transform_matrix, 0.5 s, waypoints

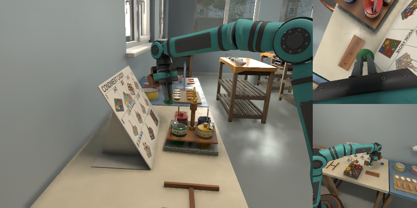R 651 -395 119, -19 17 -97, 66 75 0, 13. Camera 503 576 408, 20 -93 -31, -98 -21 1
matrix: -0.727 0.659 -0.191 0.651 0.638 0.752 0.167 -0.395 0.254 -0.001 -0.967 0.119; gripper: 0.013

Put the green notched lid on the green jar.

matrix: -0.965 -0.045 -0.256 0.610 -0.044 0.999 -0.012 -0.278 0.257 0.000 -0.966 0.181; gripper: 0.000
